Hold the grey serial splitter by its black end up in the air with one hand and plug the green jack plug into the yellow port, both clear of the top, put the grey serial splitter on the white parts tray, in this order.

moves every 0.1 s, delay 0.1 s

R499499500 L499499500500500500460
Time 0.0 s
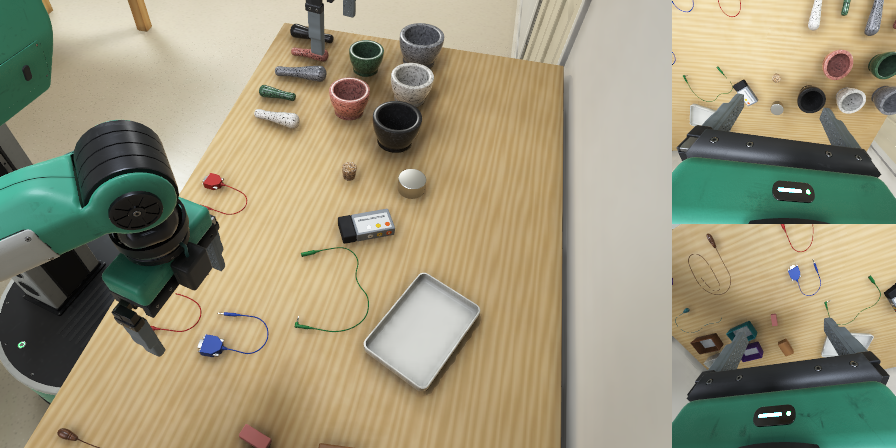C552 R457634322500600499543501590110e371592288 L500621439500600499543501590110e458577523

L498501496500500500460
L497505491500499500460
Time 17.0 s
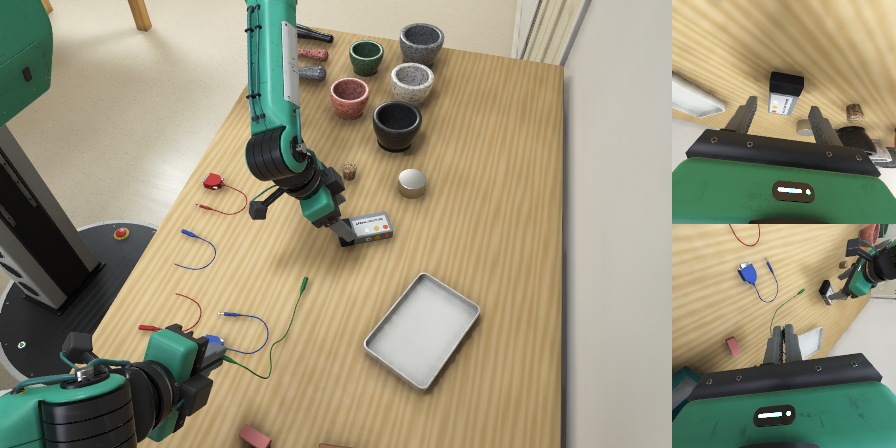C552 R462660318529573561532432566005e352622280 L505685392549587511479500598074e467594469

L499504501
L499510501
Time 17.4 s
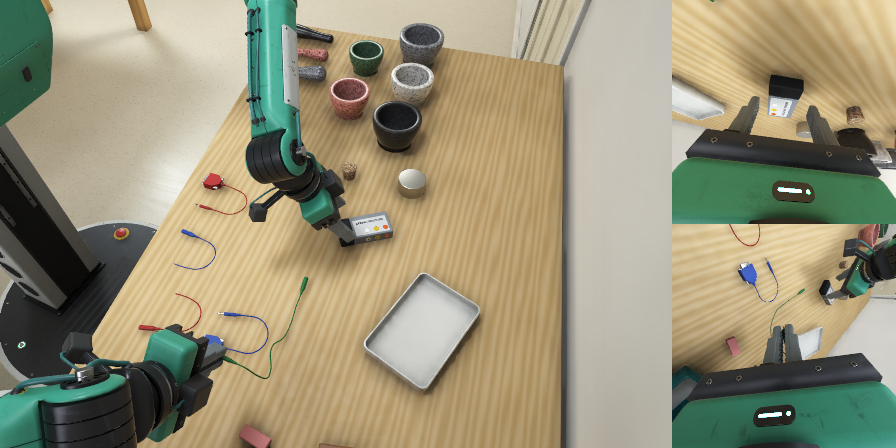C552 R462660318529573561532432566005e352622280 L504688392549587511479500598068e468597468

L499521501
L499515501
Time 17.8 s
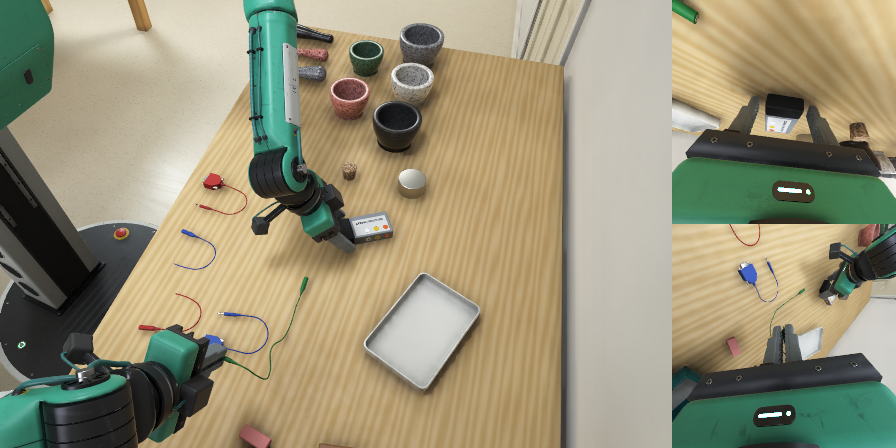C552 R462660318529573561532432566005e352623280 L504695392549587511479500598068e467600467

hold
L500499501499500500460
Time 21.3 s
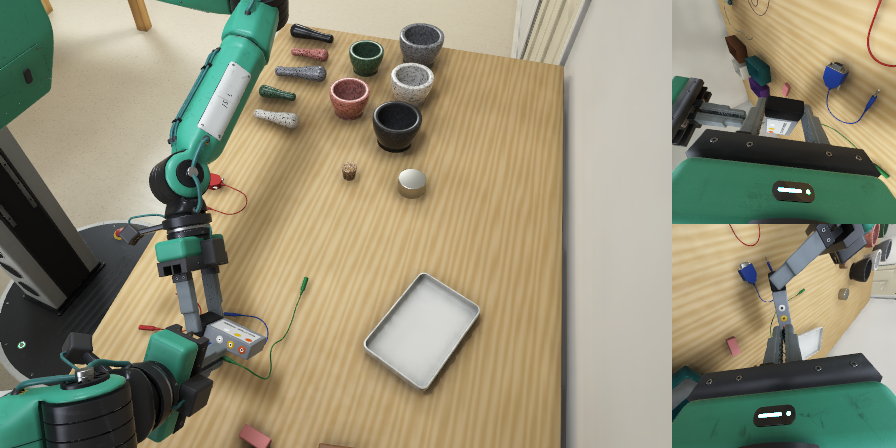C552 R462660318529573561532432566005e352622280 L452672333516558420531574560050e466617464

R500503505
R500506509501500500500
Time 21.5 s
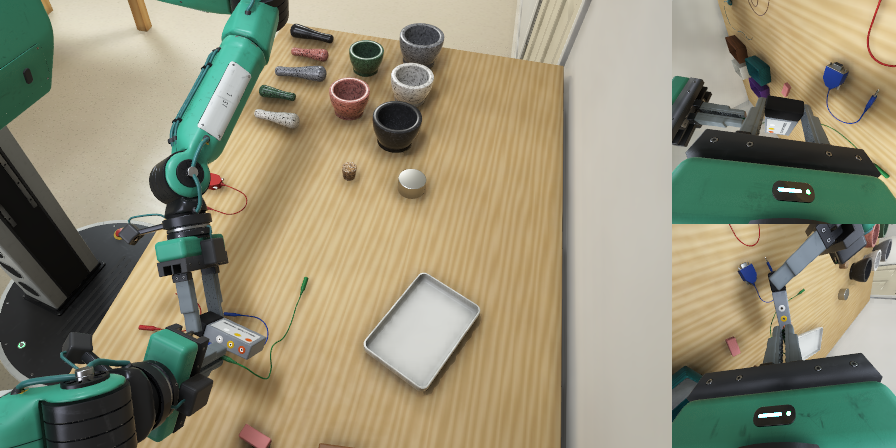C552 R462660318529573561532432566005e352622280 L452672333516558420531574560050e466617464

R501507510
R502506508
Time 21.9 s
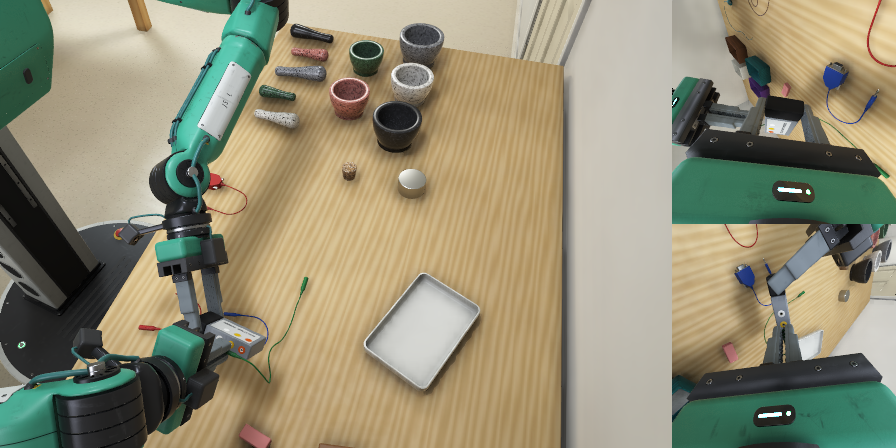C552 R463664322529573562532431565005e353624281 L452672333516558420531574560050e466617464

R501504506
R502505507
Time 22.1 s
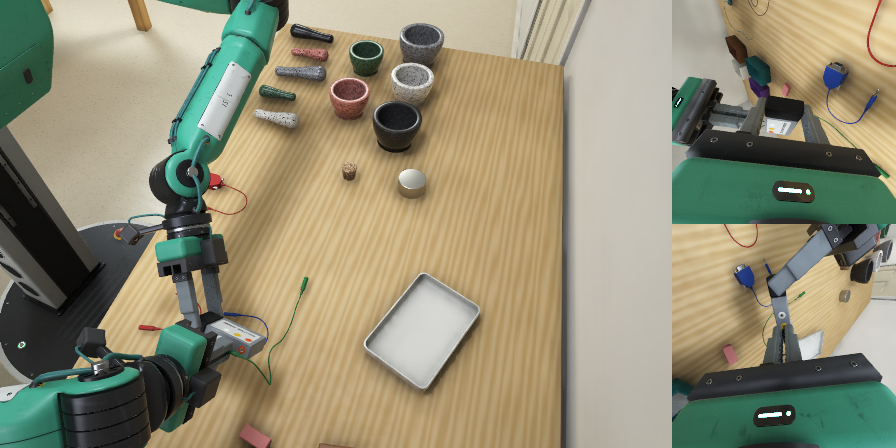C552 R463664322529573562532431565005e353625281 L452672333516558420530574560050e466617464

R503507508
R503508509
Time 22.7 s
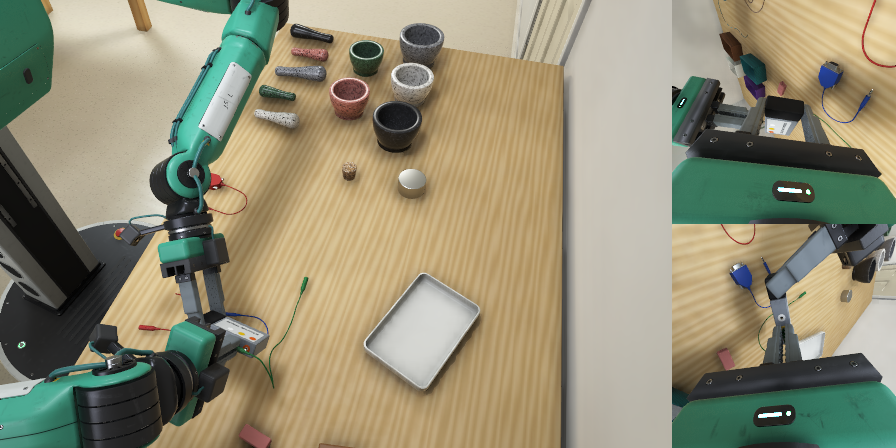C552 R464668325530573562532431565005e355626282 L452673333517560422528573562050e466617464

R499500503
R498497501
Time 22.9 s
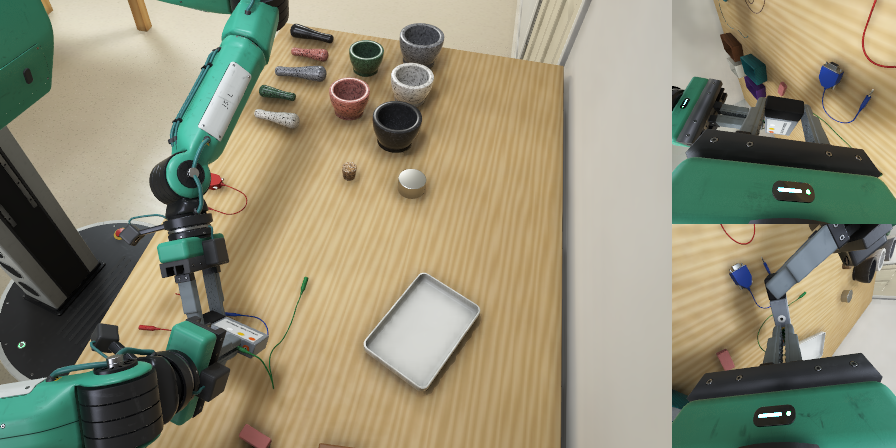C552 R464667325530573562532431565005e354626282 L452673333517560422528573562050e466617464

R497495499
R497494498
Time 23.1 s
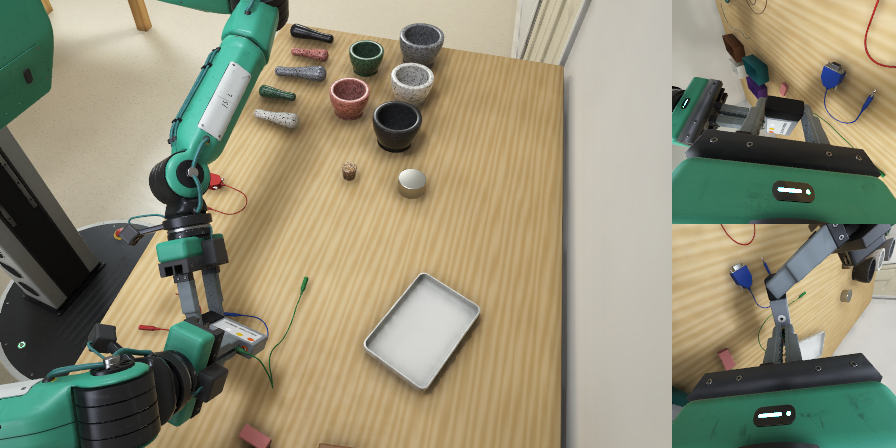C552 R464666324530573562533431565005e354626281 L452672333517559421530573561050e466617464

hold
R499497500
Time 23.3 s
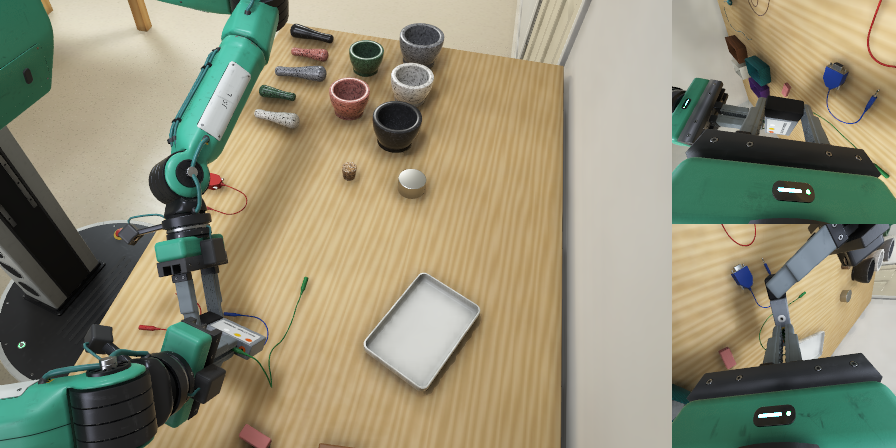C552 R464666324530573562532431565005e354626281 L452671332516558420531574560050e466617464

R499498500
hold
R499498500500500500515
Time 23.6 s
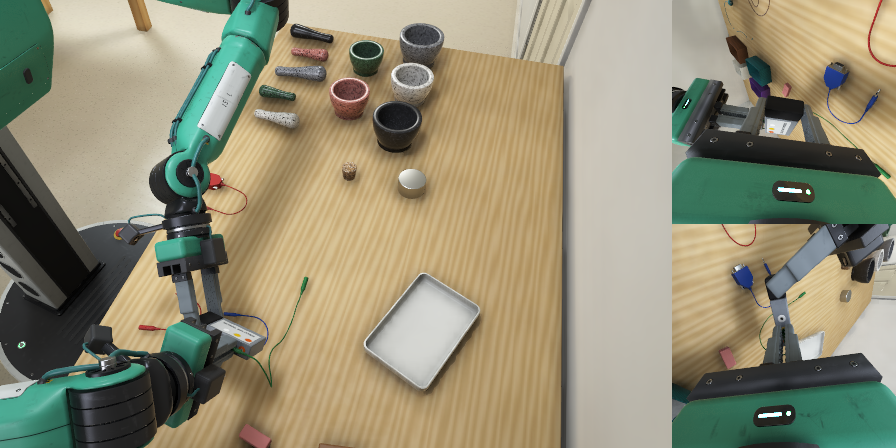C552 R464666324530573562532431565005e354626281 L452671332516558420531574560050e466617464

R499499501
hold
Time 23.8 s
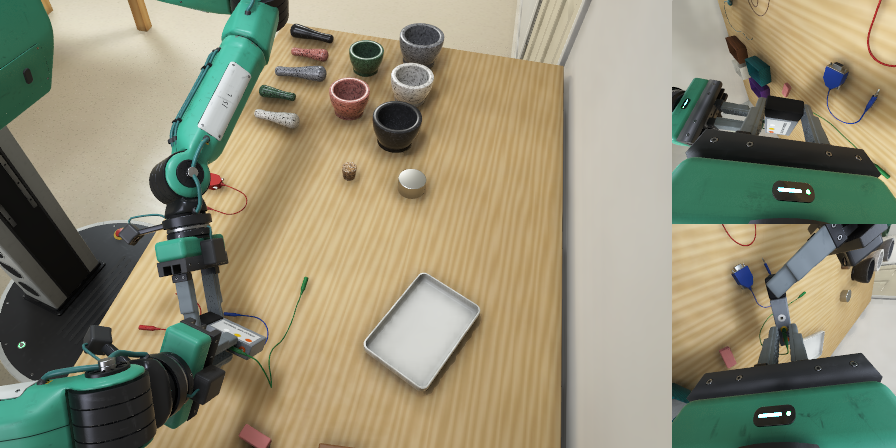C552 R464666323530573562532431565020e354626281 L452672333516558420531574560050e466617464

R498496500
R496491496 L500498501
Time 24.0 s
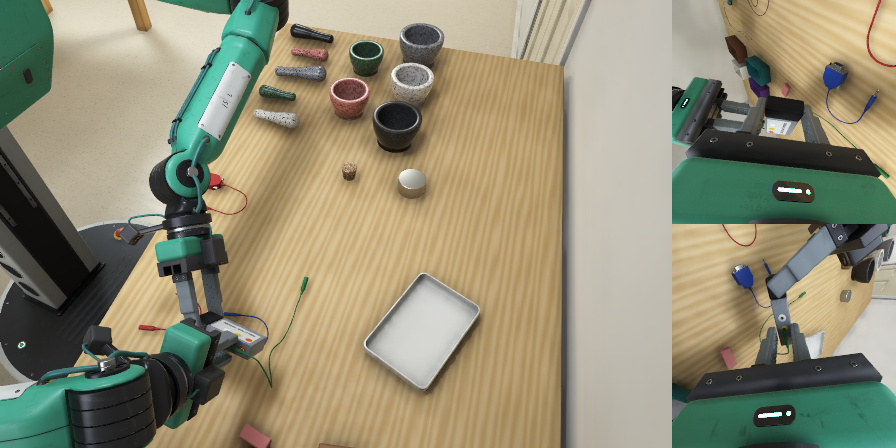C552 R463666323530573562532431565020e353626281 L452672333516558420531574560050e466617464

R493482488 L507499503502500498500
R490475481 L517500506504501496500
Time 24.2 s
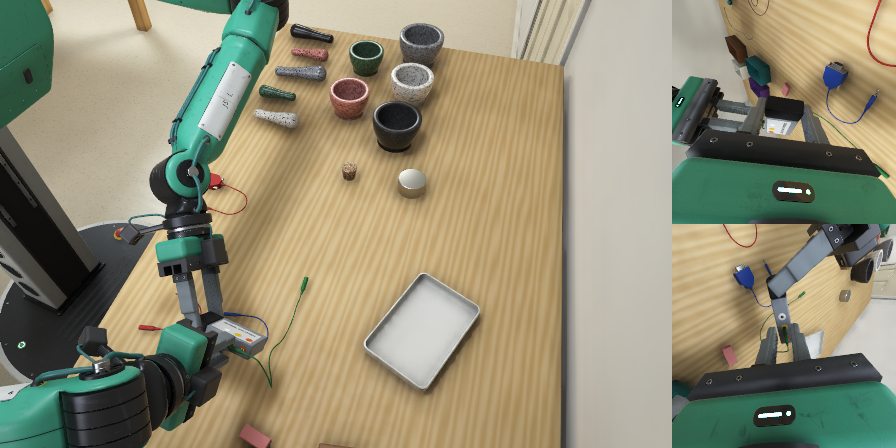C552 R462663321530573562532431565020e352624280 L453672333517559421531573561050e466616464

R488471478 L534502510509502493500e502466497
R488473480500500500540e497496497 L549503514513503490500e500454492
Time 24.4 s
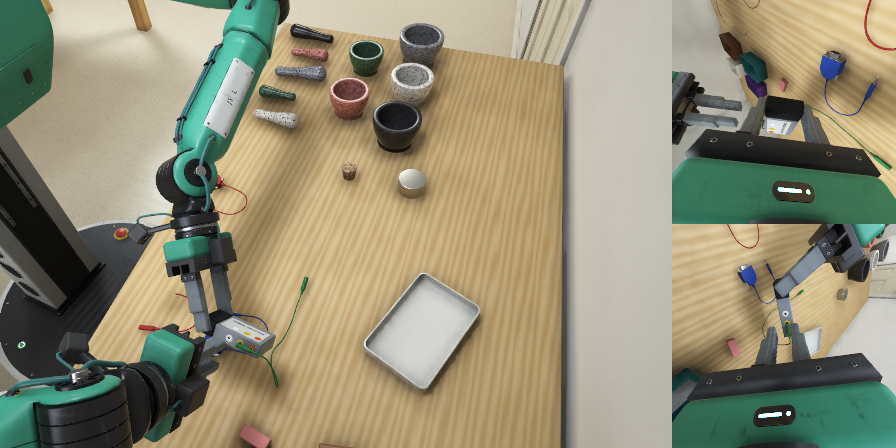C552 R460657316530573562532431565020e350622279 L459673335519563424535568565050e467610464

R491479484500500500540e496491497 L559502516516503489500e497450488
R494486490500500500540 L564502519517504488500e494455485
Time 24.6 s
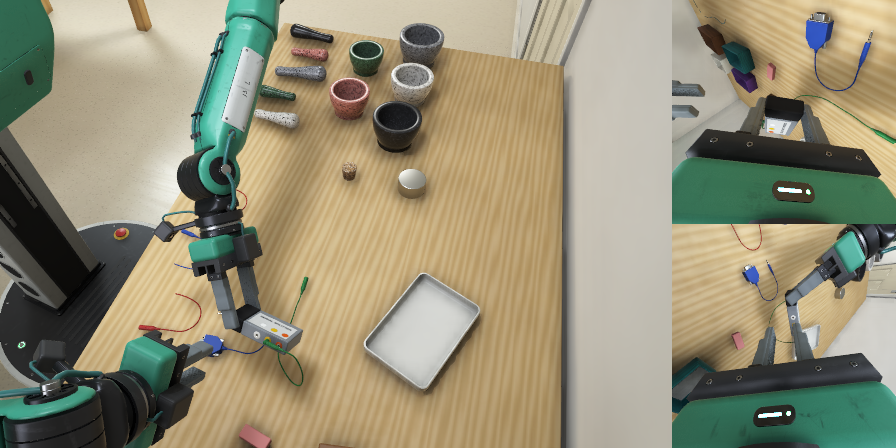C552 R458653313530573562532431565036e349622278 L468673337521567429541560569050e467605463

R497493496499500500540 L565503520517504488500e493468483
R499497500499500500540 L563503519517504489500
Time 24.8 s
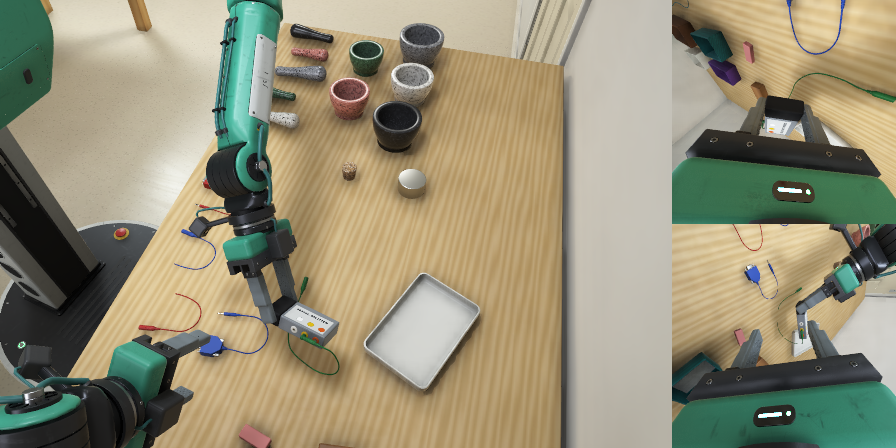C552 R457651311530573562532431565086e347619277 L486674341527575439549544575050e465592459

R500499502500500500524 L560505518516504490500
L556507517515505491500
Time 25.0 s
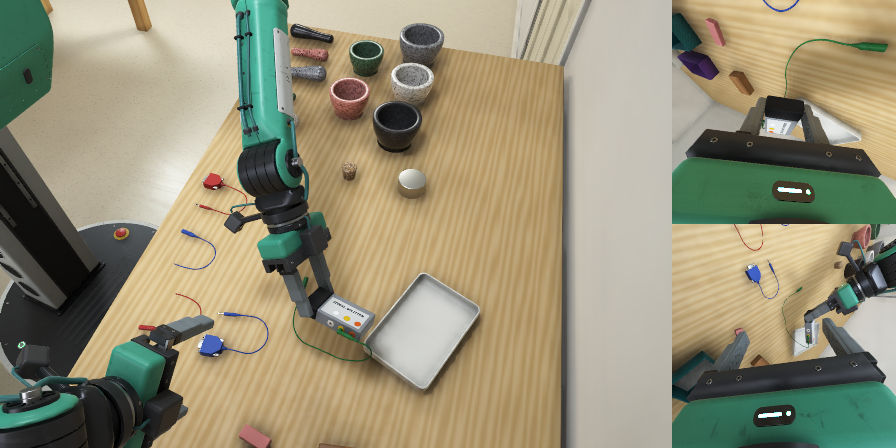C552 R457651311530573561532432565110e347619277 L496675344530578445553535578050e464591458

L555509517514505492500
R499498502 L553511516513504493500
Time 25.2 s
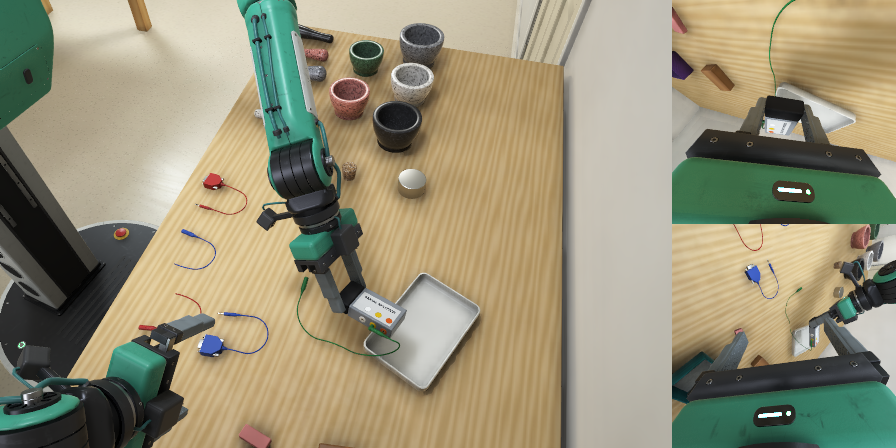C552 R457651311530573562533431565110e347619278 L508677347533582453557523579050e464593456

L551514516512503493500e495528478
L548515515511503494500e492529475
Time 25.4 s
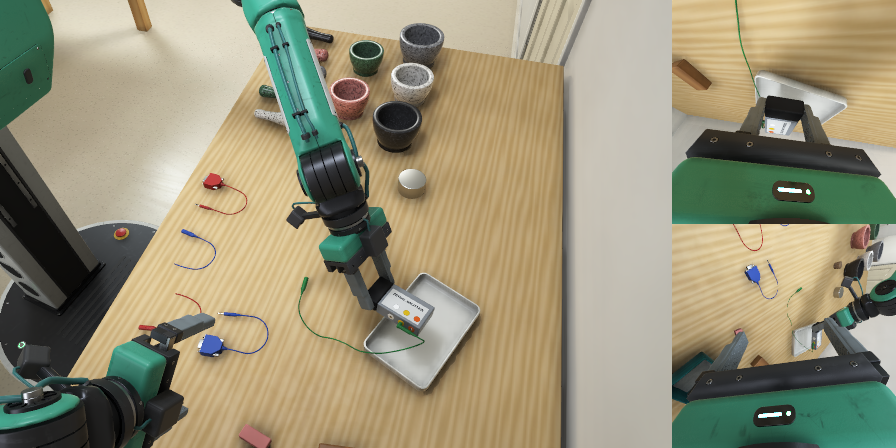C552 R457651311530573562533431565110e347619277 L520679350535584459560513579050e464598454

L535511511508503495500
L522507508505502497500
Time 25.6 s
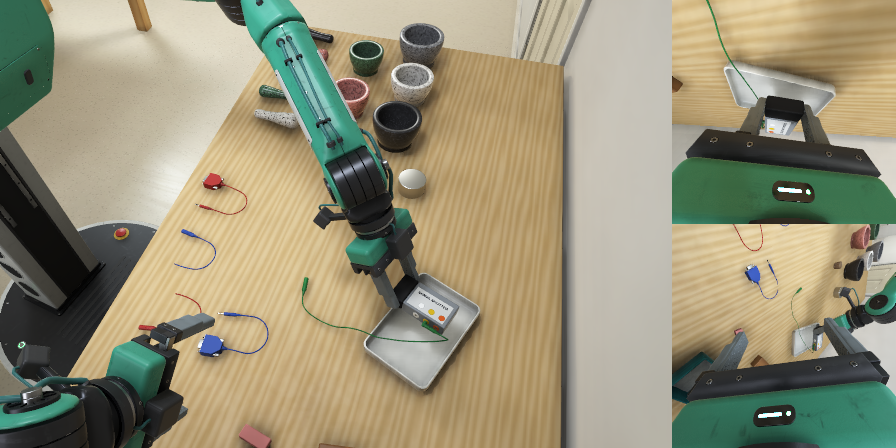C552 R457651311530573562533431565110e347619277 L531683353538586466563503578050e462605447

L510503505503501498500
L502500503501500499500
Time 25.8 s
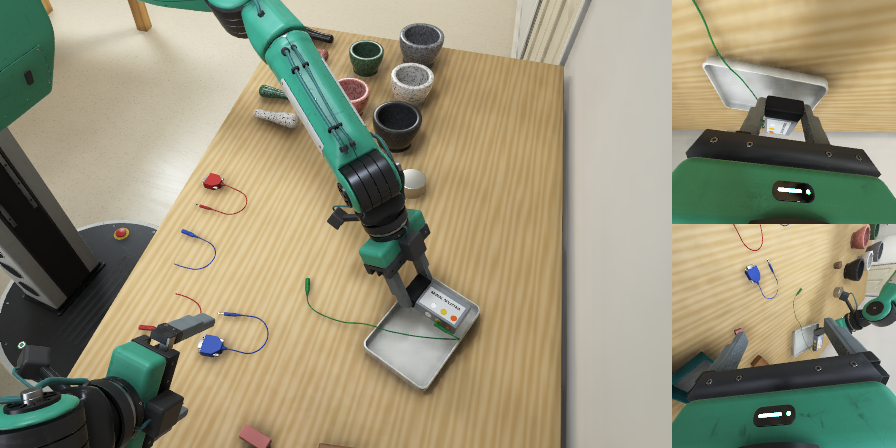C552 R457651311530573562533431565110e347619277 L534684354539586468564500577050e461607445

hold
hold
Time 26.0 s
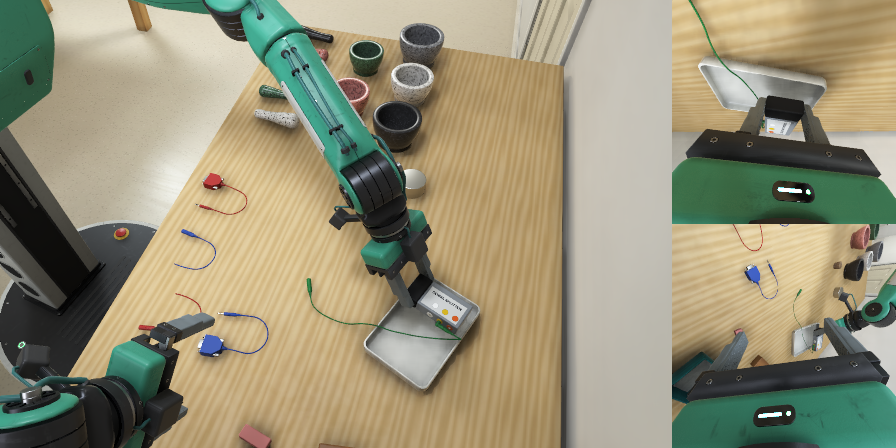C552 R457651311530573562532431565110e347619277 L534684354539586468563500577050e461607445

hold
hold
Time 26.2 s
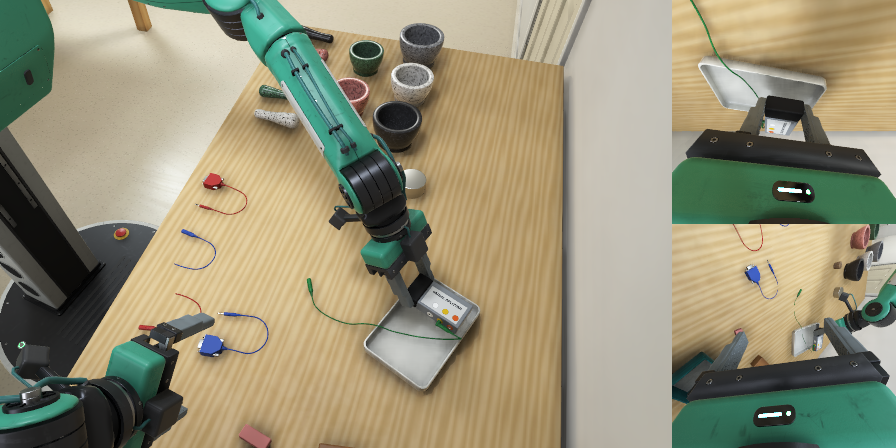C552 R457651311530573562533431565110e347619277 L534684354539586468563500577050e461607445

hold
hold
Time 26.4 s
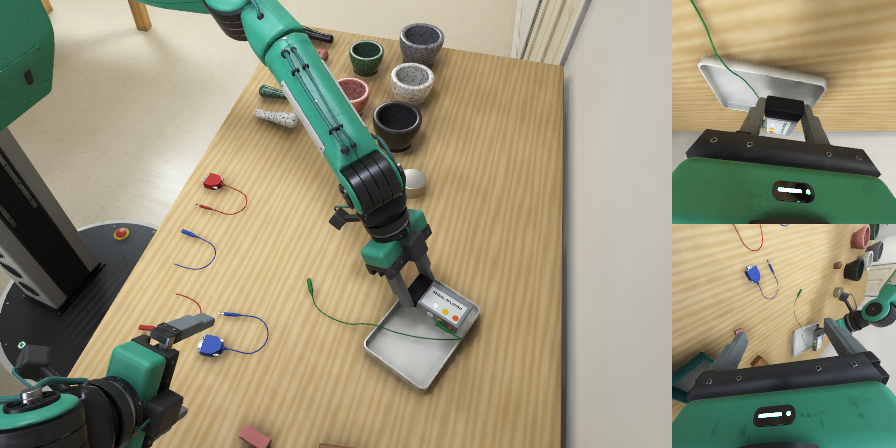C552 R457651311530573562533431565110e347619277 L534684354539586468563500577050e461607445

hold
hold
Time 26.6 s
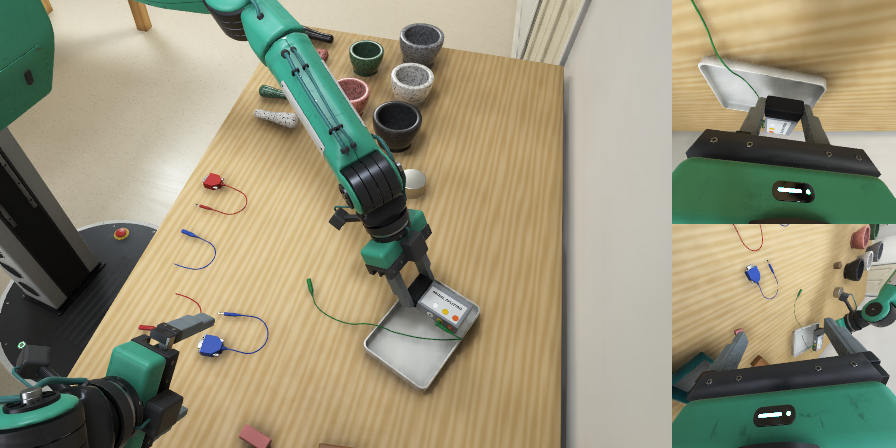C552 R457651311530573562533431565110e347619277 L534684354539586468563500577050e461607445

hold
Re504497502 L498503500499500499500
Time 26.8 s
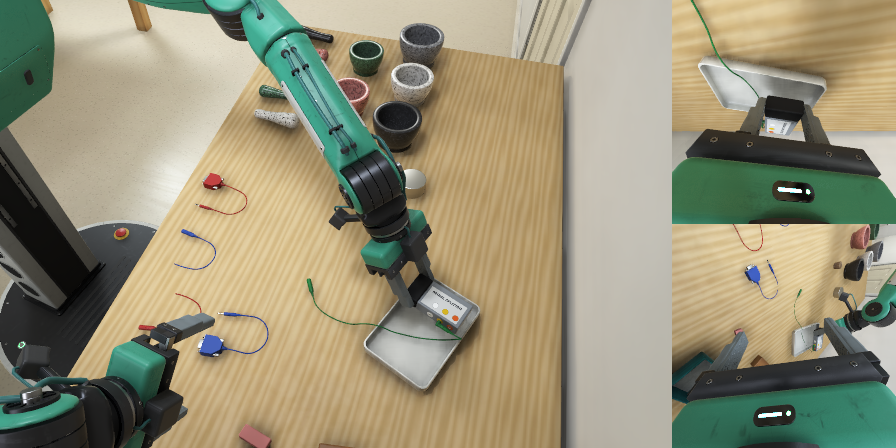C552 R457651311530573562533431565110e347619277 L534684354539586468563500577050e461607445

L498509499498501498500
L498516499498501497500
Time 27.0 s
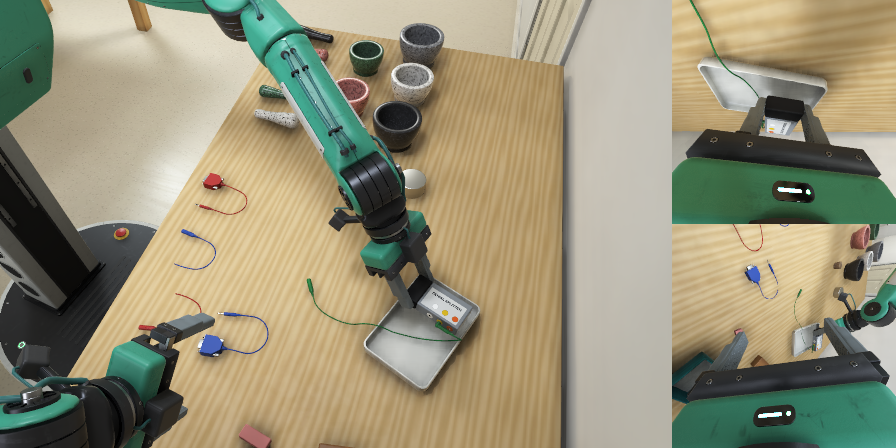C552 R457650311530573562533431565110e347619277 L534685353540586467564500577050e461607445

L498521500498500498500
L499517500
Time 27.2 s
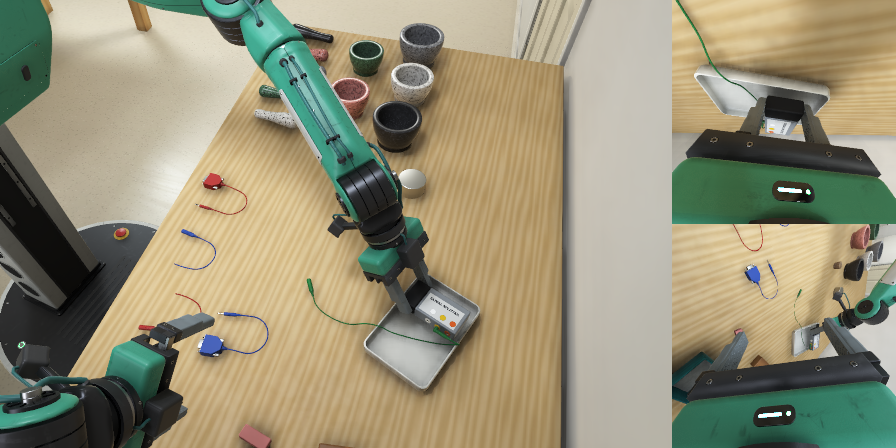C552 R457651311530573562533431565110e347618278 L533691353541584465564500577050e460611444

L498512501
L498505502
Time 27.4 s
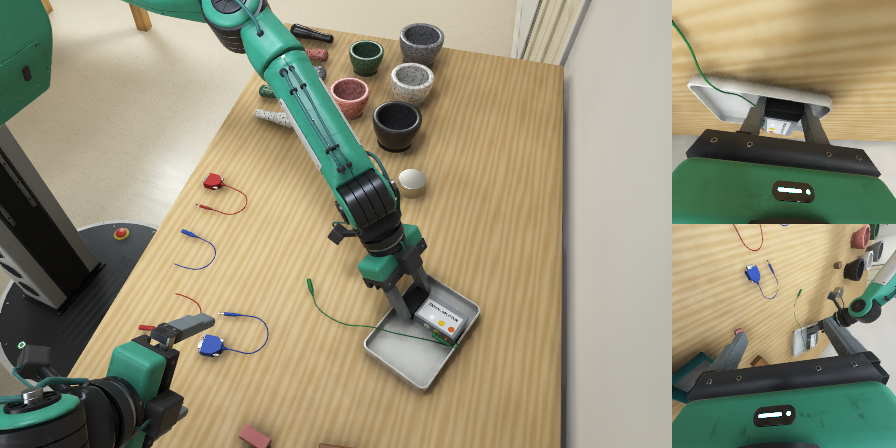C552 R457651311530573562533431565110e347618278 L534693353541584465564500577050e460612444

hold
hold
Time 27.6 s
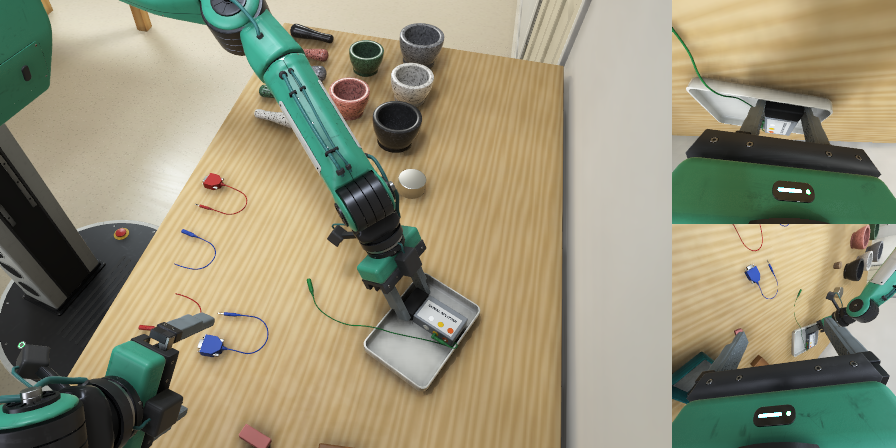C552 R457651311530573562532431565110e347618278 L533694353542584465564500577050e460613444

hold
L499500502501500501500
L499500502502500502513
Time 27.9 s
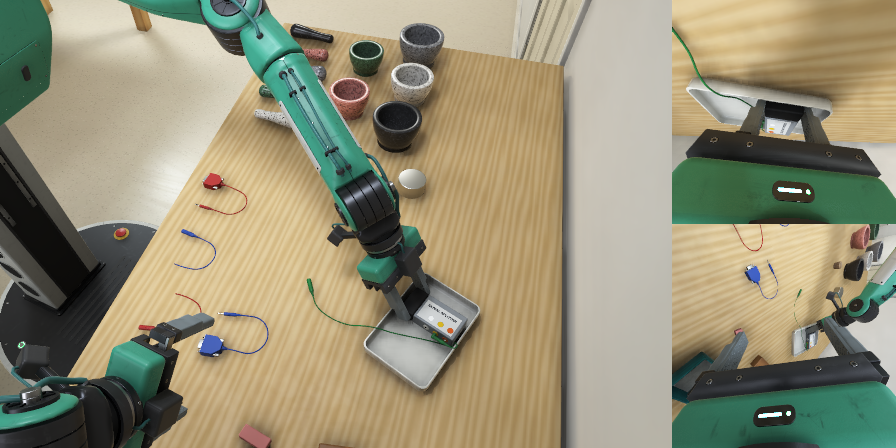C552 R457651311530573562533431565110e347618278 L533694353541584465564500577050e460614443

L499500501502500502500
hold
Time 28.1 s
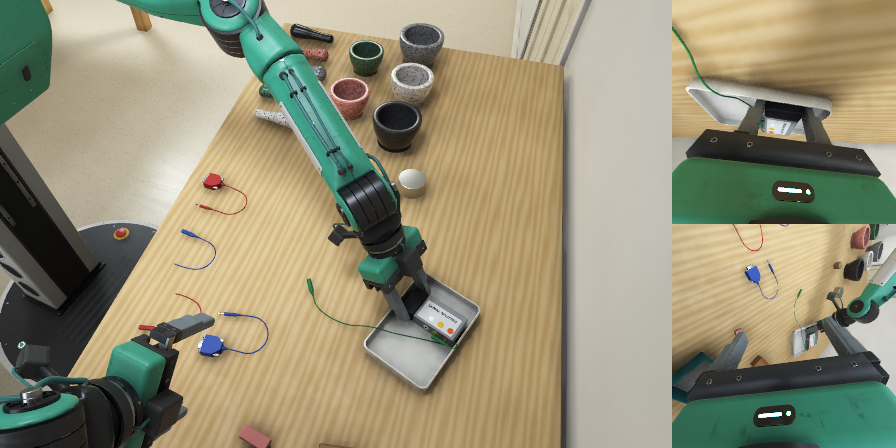C552 R457651311530573562533431565110e347618278 L533694353540585466564500577063e459614443

L498498502
L498497502
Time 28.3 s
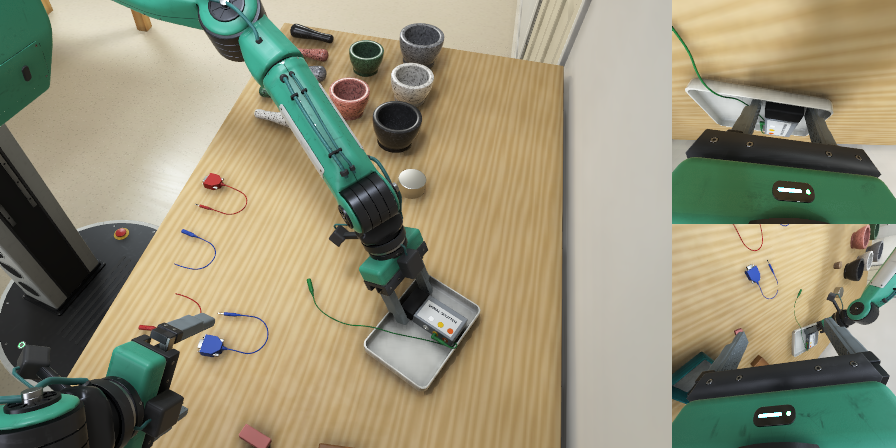C552 R457651311530573562533431565110e347618278 L534694353539586467564500577063e459615442

L499492502
L498484502
